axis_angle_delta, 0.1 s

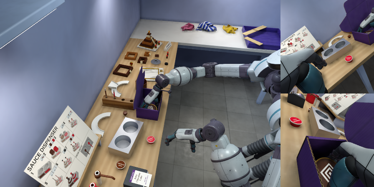R 840 -142 30, 1 0 -100, 73 69 1, 113, tips 21 -8 153, 30 128 154, 6 122 155. L 603 300 227, 9 -1 -100, -98 17 -9, 119, tips 21 13 152, 30 -129 154, 6 -130 154. Base. Camera 684 1038 1234, 15 -74 -66, -98 -19 -1

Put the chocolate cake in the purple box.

right position: -0.1 0.0 0.0; gripper: 11.2; thumb: 0.0 -0.1 0.0; index: 0.0 0.1 0.0; middle: 0.0 0.1 0.0
left position: 0.0 0.0 0.0; gripper: 10.6; thumb: 0.0 -1.0 0.1; index: 0.0 1.0 0.1; middle: 0.0 1.0 0.0
